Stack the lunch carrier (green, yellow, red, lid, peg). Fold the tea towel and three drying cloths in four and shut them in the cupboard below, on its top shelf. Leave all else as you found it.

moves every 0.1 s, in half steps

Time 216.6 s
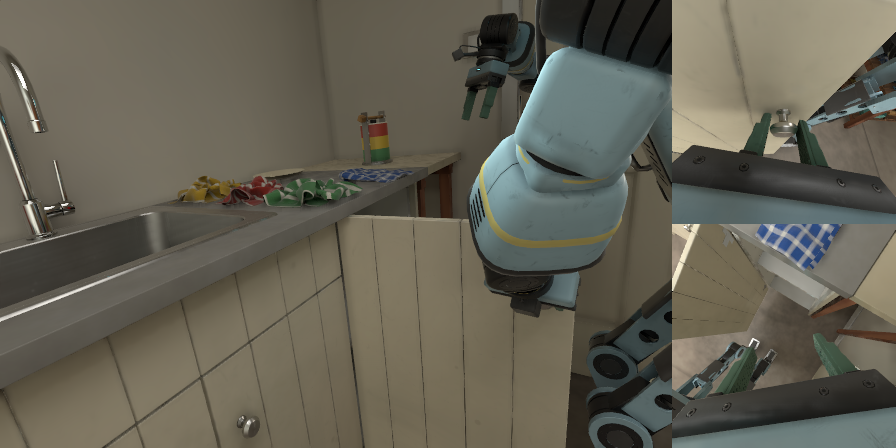C515 R591504490467594495485500599080e661479543 L578578380553564555573499431036e544484300

L493498497502502501500
L490498493
L490498493502504501500
L490498493
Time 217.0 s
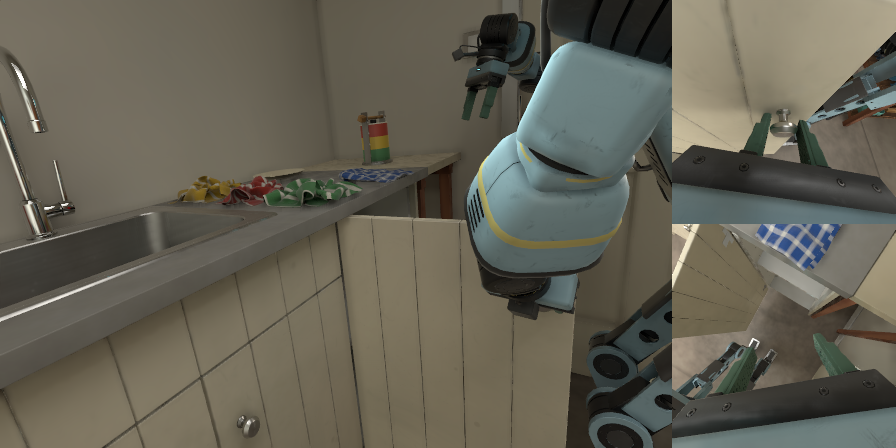C515 R591504490467594495485500599080e661479543 L576578378554564554571499430036e545484299

L490498493502504501500
L490498493e511502489
L490498493501502503500
L490498493501502503500
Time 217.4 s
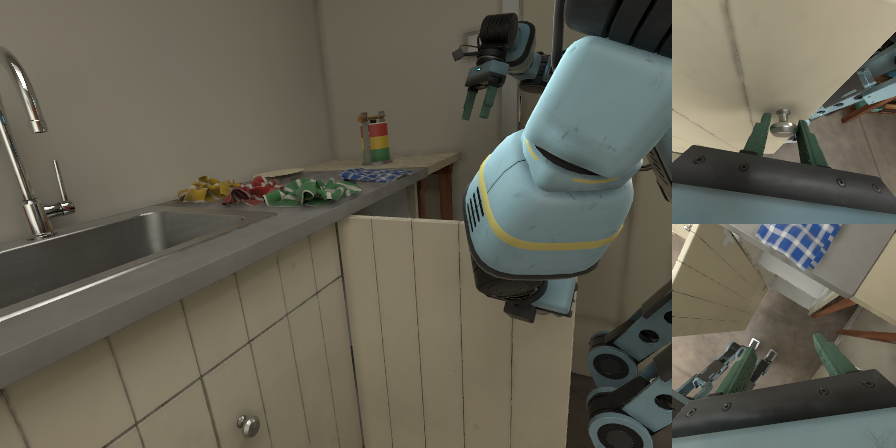C515 R591504490467594495485500599080e661479543 L575578376556564553570499428036e546484298

L490498493502504501500
L488498493
L487498495502504501500
L489498495
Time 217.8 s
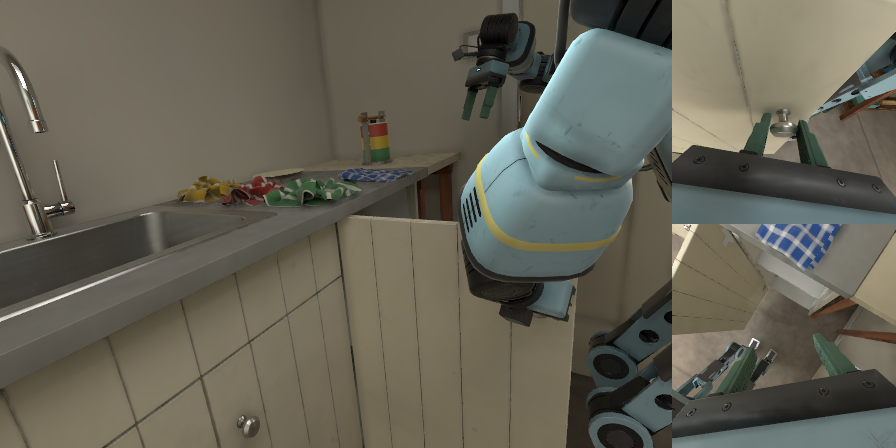C515 R591504490467594495485500599080e661479543 L573578374557564551567499426036e547483297

L489498495502502501500
L489498495502502501500
L489498495502504501500
L487498495
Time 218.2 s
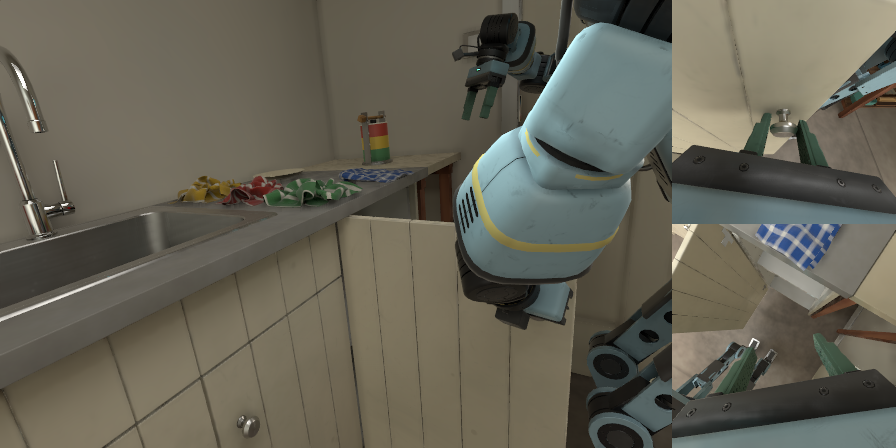C515 R591504490467594495485500599080e661479543 L572578372559564550566499425036e547483297

L487498495501504503500
L499500502500500500500
L498500504502500501500
hold
